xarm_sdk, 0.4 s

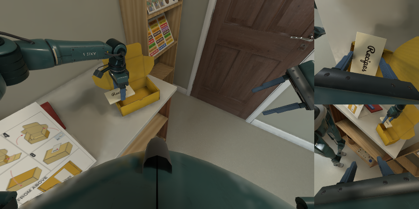R 355 -306 275, 12 71 -69, 88 25 41, 60. L 550 182 116, -9 14 -99, 84 55 0, 75. Base. Head 0 50. Camera 106 0 555, 64 0 -77, 0 -100 0
right.set_servo_cartesian([355.2, -306.0, 274.7, 149.6, -36.4, 125.3])
right.set_gripper_position(463)
left.set_servo_cartesian([549.6, 181.5, 115.8, -179.9, -9.7, 123.1])
left.set_gripper_position(580)
base.move(0.0, 0.0, 0.0)
head.move(0.0, 50.1)

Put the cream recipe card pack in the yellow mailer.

right.set_servo_cartesian([355.1, -306.2, 274.7, 149.6, -36.5, 125.4])
left.set_servo_cartesian([591.6, 133.0, 112.3, -180.3, -9.4, 122.5])
left.set_gripper_position(507)
base.move(0.1, -0.2, 0.0)
head.move(-0.1, 50.0)
